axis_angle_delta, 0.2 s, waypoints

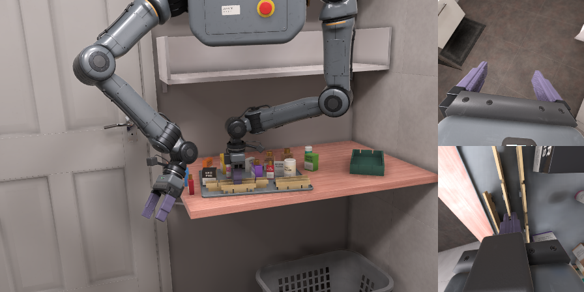R 139 66 28, 0 0 -100, 97 24 0, 3. L -204 271 53, -59 33 -74, 70 67 -26, 94. Base. Camera -1236 -111 536, 95 17 -25, 16 -99 -4

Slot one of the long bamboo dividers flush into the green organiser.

right position: 0.0 0.0 0.0; rotation: 0.11 -0.35 -0.93 0.1; gripper: 0.0
left position: 0.0 0.0 0.0
base: 0.0 0.0 0.0
